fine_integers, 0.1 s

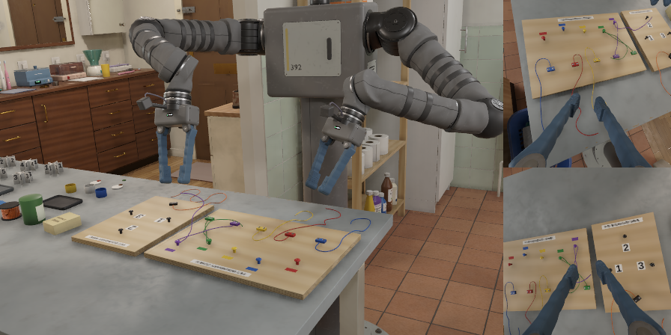R 672 -129 143, 33 8 -94, -7 -99 -10, 37. L 495 152 93, 45 -31 -84, -51 -86 4, 30. Camera 1582 539 487, -85 -44 -29, -44 89 -6
67161,-12945,14287,-30037,1343,-5134,3700,49489,15242,9275,27459,-7372,7898,3002

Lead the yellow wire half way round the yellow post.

64754,-16129,16225,-29724,1347,-5735,3700,51934,12192,6967,28684,-6595,7154,2102
